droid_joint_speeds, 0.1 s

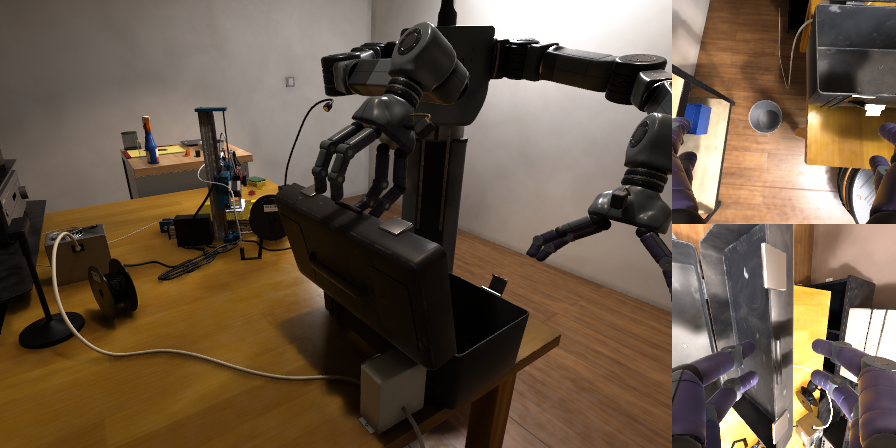R joints 83 12 -84 53 48 -86 85, 908 -164 341, 42 -39 -82, 61 -55 57, 69, tips 22 -44 174, 22 45 174, -22 45 174, -22 -45 174. L joints 78 43 -94 54 -74 55 -128, 823 265 180, 31 -29 -91, -67 -74 0, 151, tips 22 114 155, 22 -116 159, -22 -116 159, -22 116 159. Torso joints 697. Camera 1503 -56 537, -91 -20 -37, -21 98 -1

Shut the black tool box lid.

[-0.04, -0.02, -0.01, -0.09, -0.02, 0.08, -0.03, 0.54, 0.000, 0.000, 0.000, 0.000, 0.000, 0.000, 0.000, 0.000, 0.000, 0.000, 0.000, 0.000, 0.00, 0.00, 0.00, 0.00, 0.00, 0.00, 0.00, 0.00, 0.000, 0.000, 0.000, 0.000, 0.000, 0.000, 0.000, 0.000, 0.000, 0.000, 0.000, 0.000, -0.001]
